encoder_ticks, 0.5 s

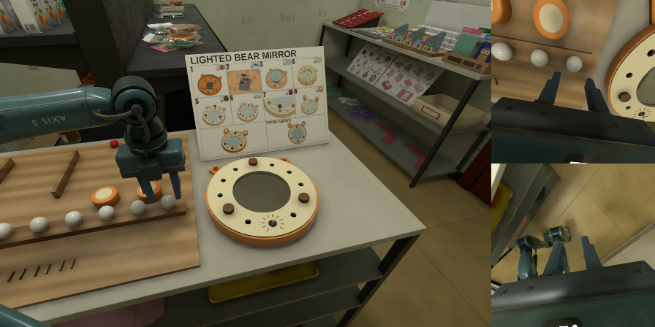R joints 127 80 -112 130 -75 98 54, 316 -315 158, 0 0 -100, -6 -100 0, 30. L joints 93 68 -93 117 -88 90 -102, 393 292 82, -1 -1 -100, 47 -88 0, 44. Torso joints 309. Base. Head 17 39. Camera 111 26 448, 74 23 -63, 30 -96 0
3498,2957,774,3532,1190,3158,2662,30,3108,2820,995,3383,1047,3069,884,44,309,0,0,2048,2244,2493

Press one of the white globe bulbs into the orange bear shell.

3498,2957,774,3532,1190,3158,2662,30,3115,2815,1001,3361,1052,3084,879,44,309,0,0,2048,2243,2493
